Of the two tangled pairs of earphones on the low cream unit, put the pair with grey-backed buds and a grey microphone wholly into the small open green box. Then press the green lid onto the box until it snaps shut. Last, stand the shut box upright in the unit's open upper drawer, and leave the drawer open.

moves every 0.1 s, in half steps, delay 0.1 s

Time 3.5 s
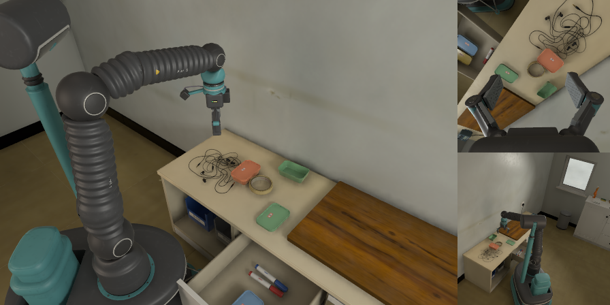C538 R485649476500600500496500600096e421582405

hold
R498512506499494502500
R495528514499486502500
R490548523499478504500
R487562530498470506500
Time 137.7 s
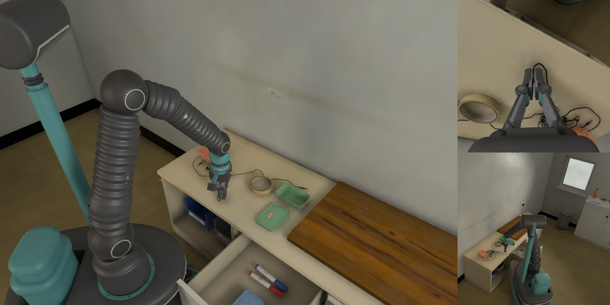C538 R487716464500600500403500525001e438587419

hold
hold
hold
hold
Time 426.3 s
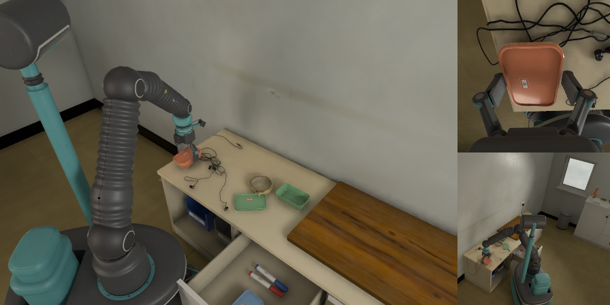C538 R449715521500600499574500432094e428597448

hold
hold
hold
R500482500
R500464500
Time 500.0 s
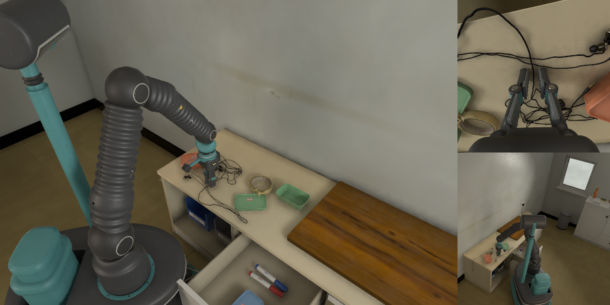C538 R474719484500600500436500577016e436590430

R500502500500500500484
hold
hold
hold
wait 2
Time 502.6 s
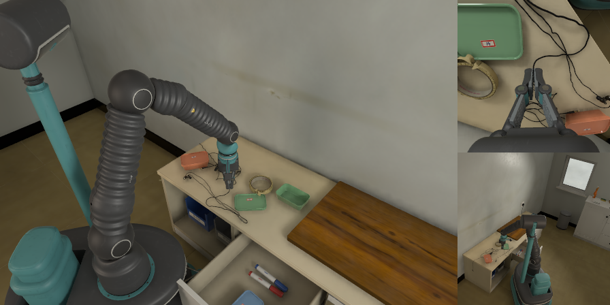C538 R494711471500600500400500495001e441589422

R520500477498488499500
R545496449498488499500
R532498462500486500500
R509500489500486500500
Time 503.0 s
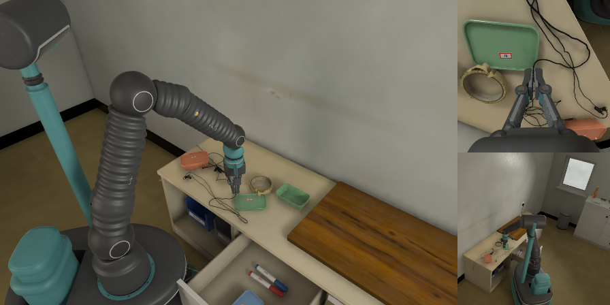C538 R500711464500600500401500486001e443589420

R520500477500486500500
R543498450500488500500
R531498463500488500500
R509498489498488499500
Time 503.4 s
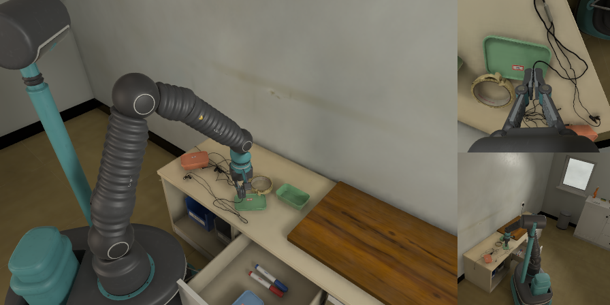C538 R505711458500600500403500476001e445589417

R521498476498486499500
R546498450500488500500
R539498456500492500500
hold
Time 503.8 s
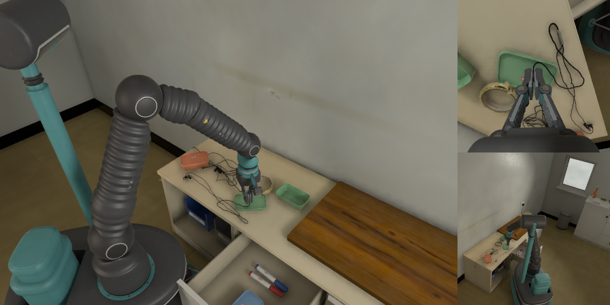C538 R511710451500600500405500468001e447589415

R501498498
hold
hold
hold
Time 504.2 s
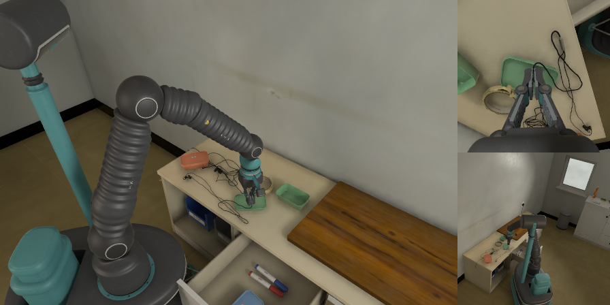C538 R512710450500600500406500467001e448589414

hold
hold
hold
hold
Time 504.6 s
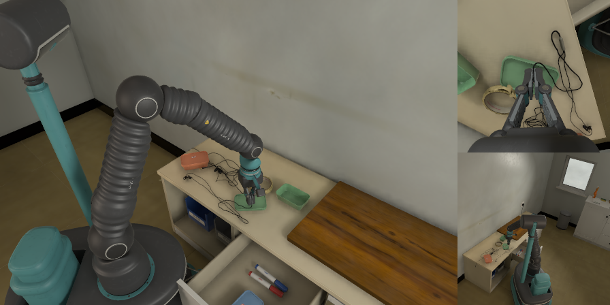C538 R512710450500600500406500467001e448589414

hold
hold
hold
hold
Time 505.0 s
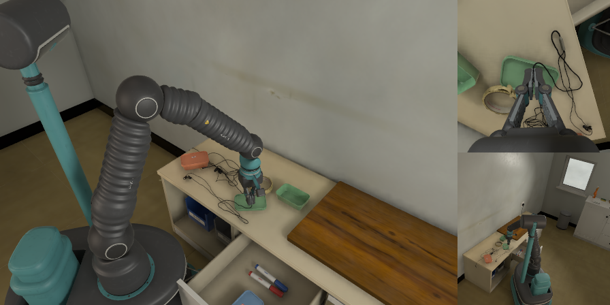C538 R512710450500600500406500467001e448589414

hold
hold
hold
hold
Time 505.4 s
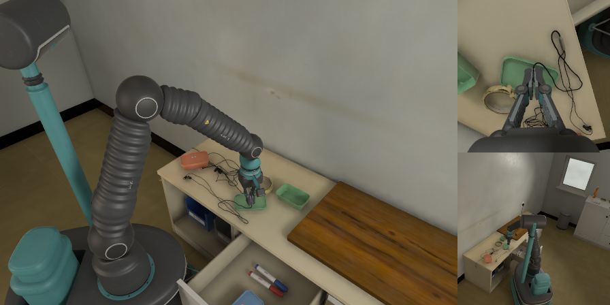C538 R512710450500600500406500467001e448589414

hold
hold
hold
hold
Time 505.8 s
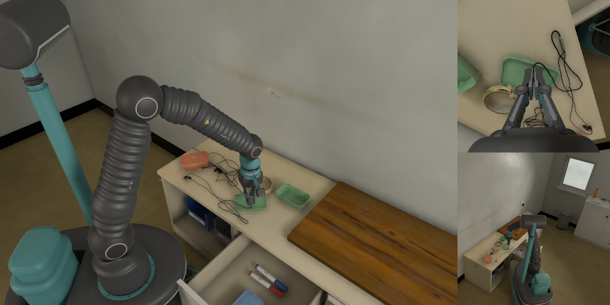C538 R512710450500600500406500467001e448589414

hold
hold
hold
hold
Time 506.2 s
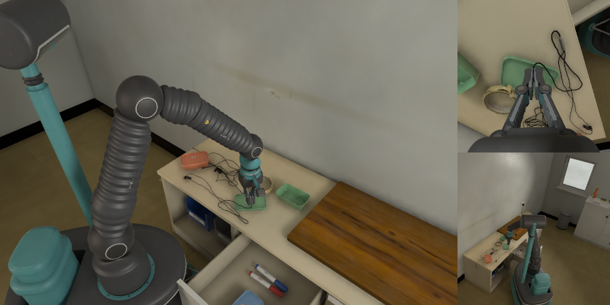C538 R512710450500600500406500467001e448589414

hold
hold
hold
hold
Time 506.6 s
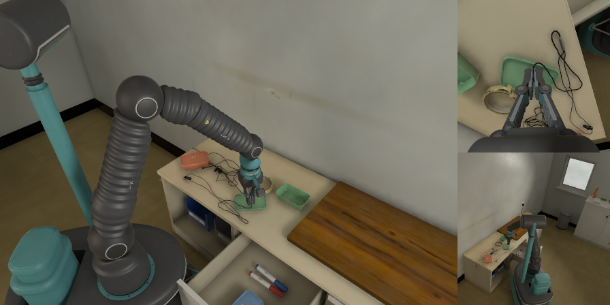C538 R512710450500600500406500467001e448589414

hold
hold
hold
hold
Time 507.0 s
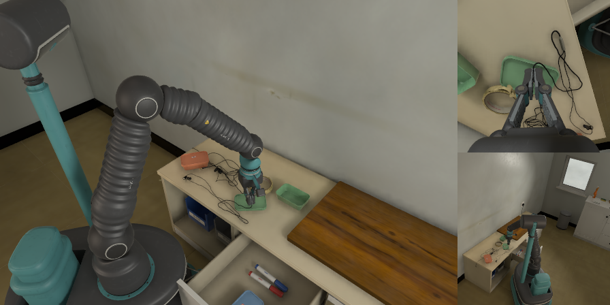C538 R512710450500600500406500467001e448589414

hold
hold
hold
hold
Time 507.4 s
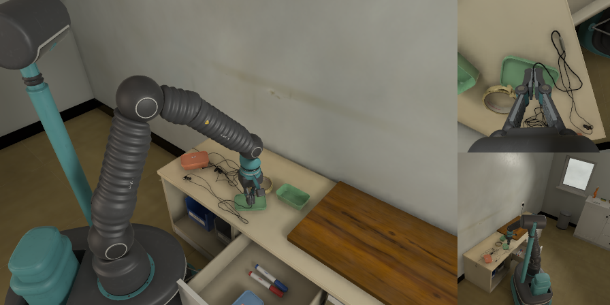C538 R512710450500600500406500467001e448589414

hold
hold
hold
hold
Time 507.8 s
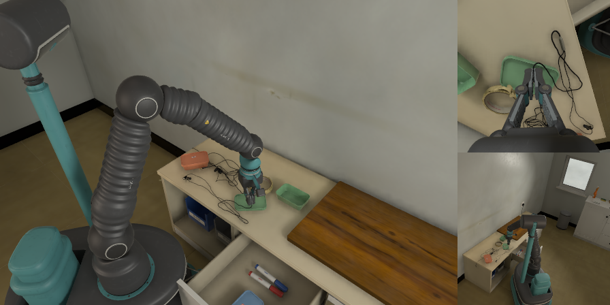C538 R512710450500600500406500467001e448589414

hold
hold
hold
hold
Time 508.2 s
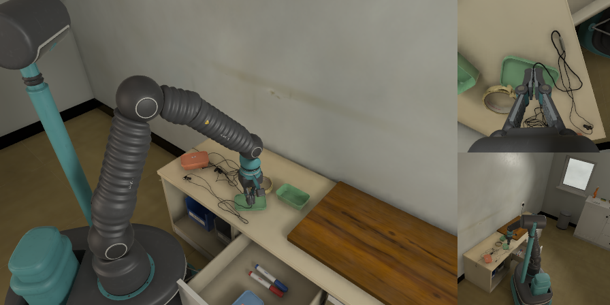C538 R512710450500600500406500467001e448589414

hold
hold
hold
hold
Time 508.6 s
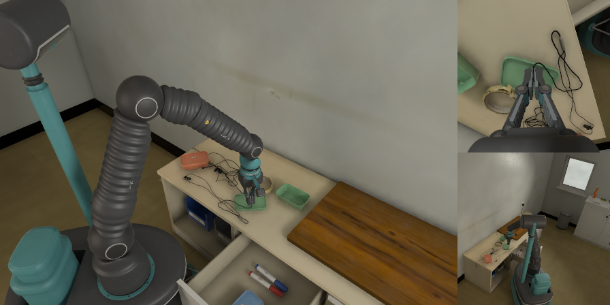C538 R512710450500600500406500467001e448589414

hold
hold
hold
hold
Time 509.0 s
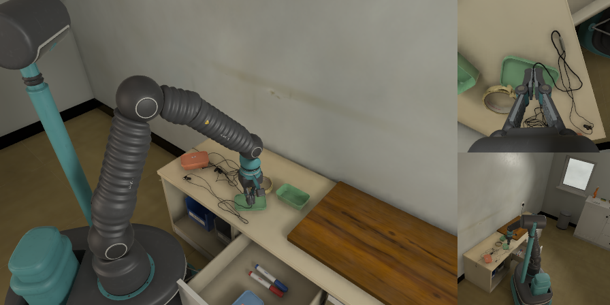C538 R512710450500600500406500467001e448589414

hold
hold
hold
hold
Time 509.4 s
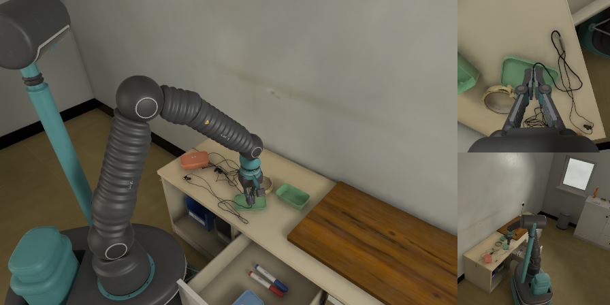C538 R512710450500600500406500467001e448589414

hold
R492502501500496500500
R492502501500492500500
R536496495500492500500
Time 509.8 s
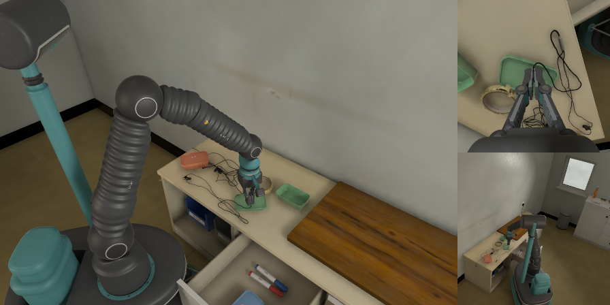C538 R511710451500600500406500465001e447589414

R581490489500492500500
R562494492500490500500
R520498497500490500500
R539494495500490500500
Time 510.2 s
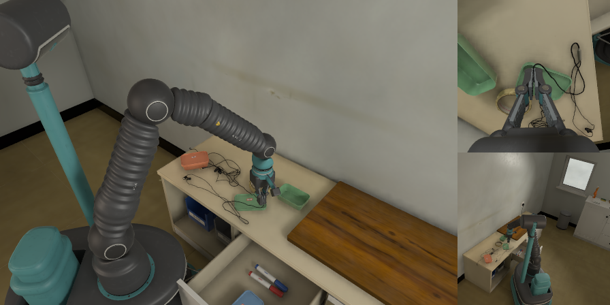C538 R521709449500600500409500459001e453592415

R581490489500492500500
R570492491500494500500
R528496496
hold
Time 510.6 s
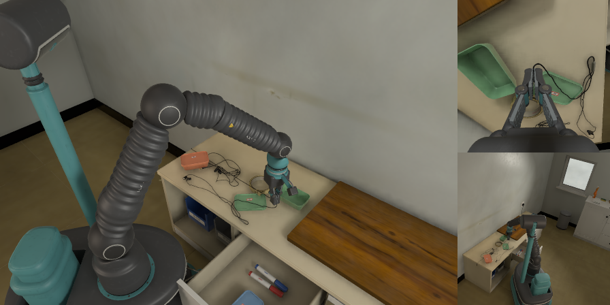C538 R533708448499600500411499454001e460595415

hold
hold
hold
hold
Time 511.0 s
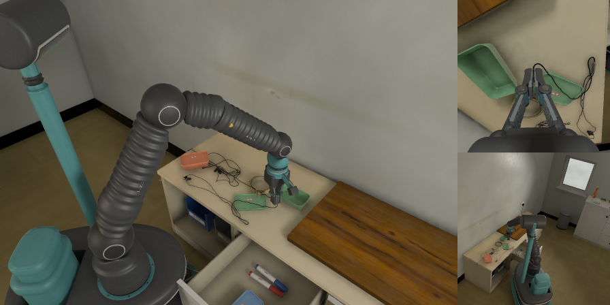C538 R533708448500600500411500454001e460595415

hold
hold
hold
hold
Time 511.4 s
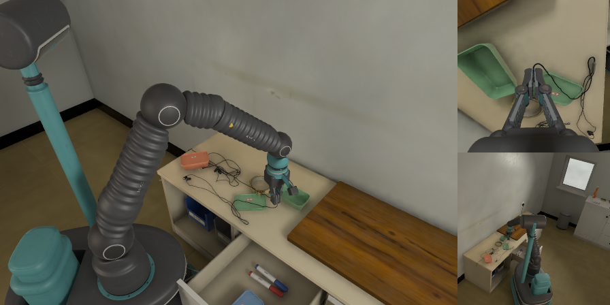C538 R533708448500600500411500454001e460595415

hold
R513500493
R525500487
R531500483
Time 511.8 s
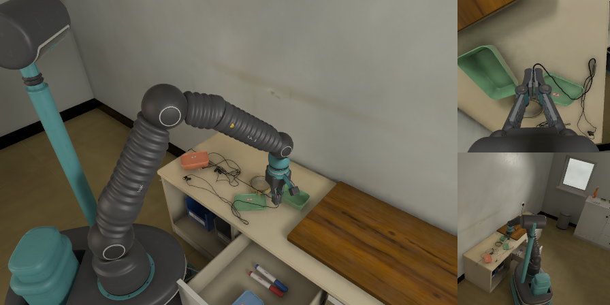C538 R535708447500600500411500454001e461595415

R532500482
R532500482
R528500484
R516500489
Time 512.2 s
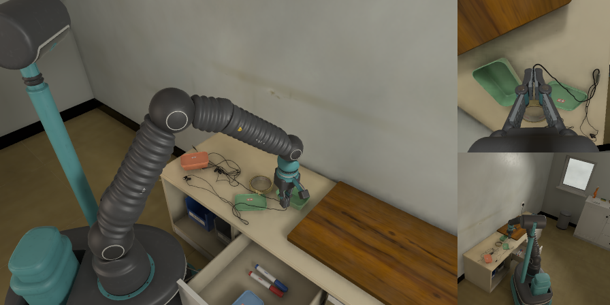C538 R541708443500600500411500454001e465598414

hold
hold
R500500500
hold
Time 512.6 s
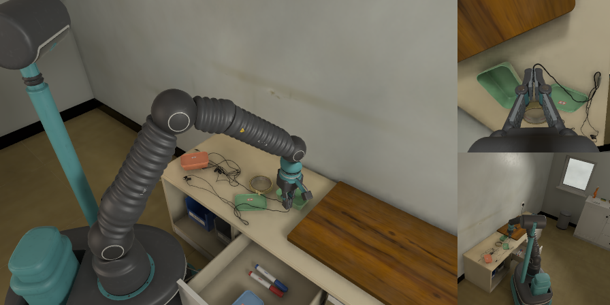C538 R543708442500600500411500454001e466598414

hold
hold
hold
hold
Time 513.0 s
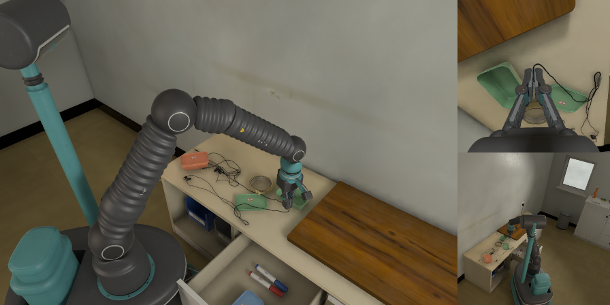C538 R543708442500600500411500454001e466598414

R499500502
R494500508
R494498508
R516480482
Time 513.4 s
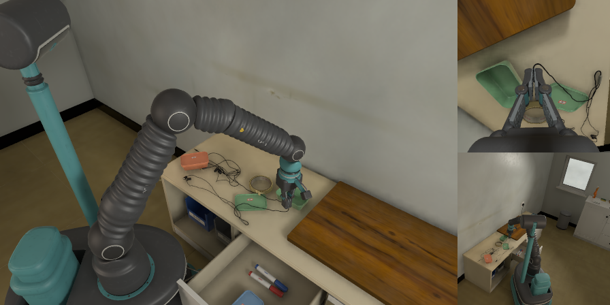C538 R542708443500600500411500454001e466598414

R539462456
R527470468
R506488492
R516480482
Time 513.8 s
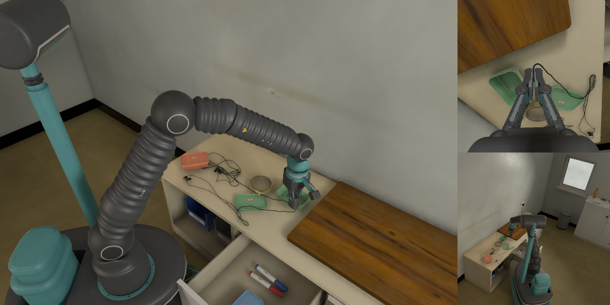C538 R547703438500600500411500454001e466598412

R539462459
R529470469
R506488492
R517480481
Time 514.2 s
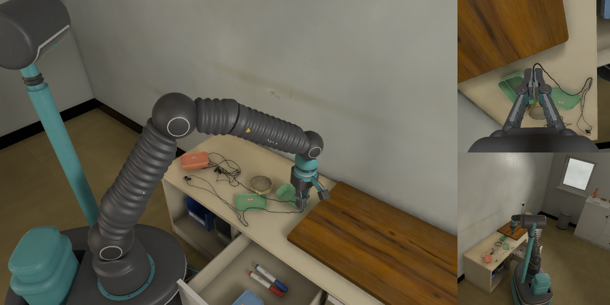C538 R551697433500600500411500454001e467598409

R537464458
R528472471
R506488492
R516478482
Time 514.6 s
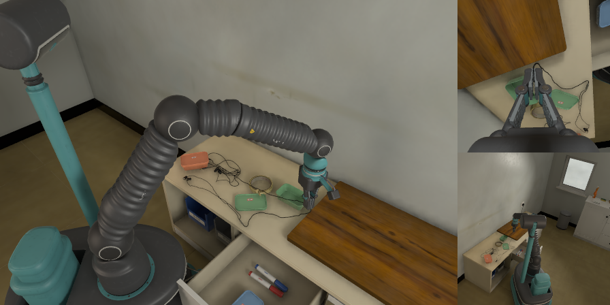C538 R556692428500600500411500454001e469599407

R539460456
R534468463
R514488485
hold
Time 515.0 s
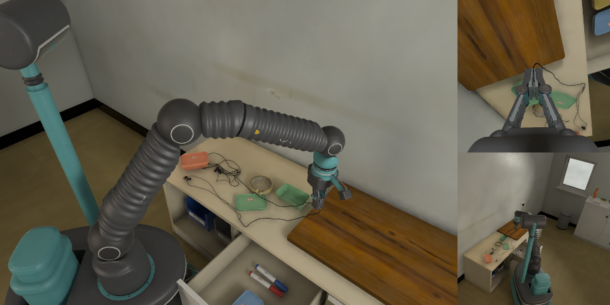C538 R561686421500600500411500454001e471600405

R500502500
hold
hold
hold
